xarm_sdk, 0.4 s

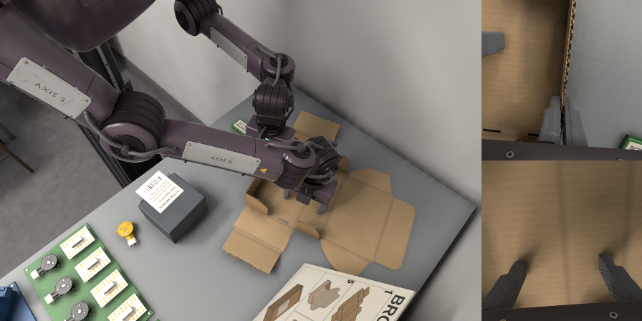R 526 21 15, 0 0 -100, 100 3 0, 81. L 395 78 53, 3 0 -100, -100 -2 -3, 3. Base. Camera 567 -350 749, -28 46 -84, 87 49 -2
right.set_servo_cartesian([525.6, 21.4, 15.1, -179.9, 0.0, 91.5])
right.set_gripper_position(626)
left.set_servo_cartesian([395.1, 78.3, 53.3, -178.2, -0.1, -88.7])
left.set_gripper_position(20)
base.move(0.0, 0.0, 0.0)

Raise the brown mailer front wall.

right.set_servo_cartesian([557.4, 3.8, 37.6, -180.1, 0.1, 91.5])
right.set_gripper_position(630)
left.set_servo_cartesian([392.6, 79.5, 47.7, -178.2, -0.1, -88.2])
left.set_gripper_position(0)
base.move(0.0, 0.1, 0.0)
